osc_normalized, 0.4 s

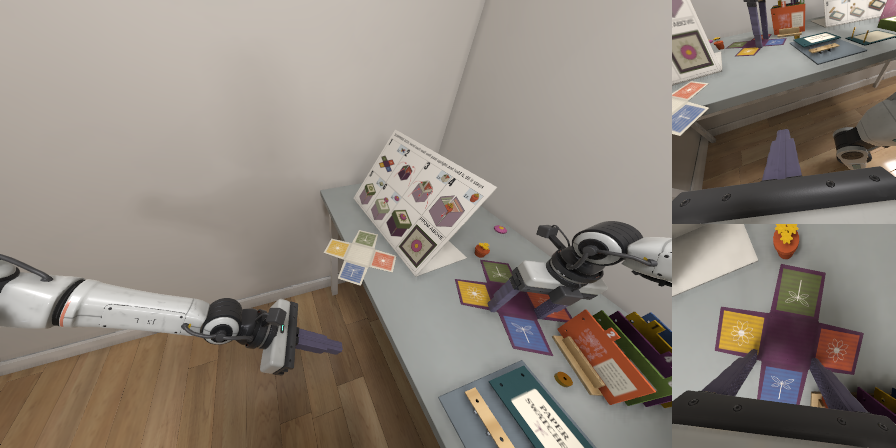R 489 -395 794, 9 -1 -100, -3 -100 0, 97. L 357 39 757, 15 -77 -62, -98 -19 0, 0. Base. Camera 153 11 1314, 75 10 -65, 13 -99 0

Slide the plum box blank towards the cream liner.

[-0.005, 0.033, -0.002, -0.002, -0.002, 0.200, -0.51, 0.000, 0.000, 0.000, 0.000, 0.000, 0.000, 1.00, 0.000, 0.000, 0.000]
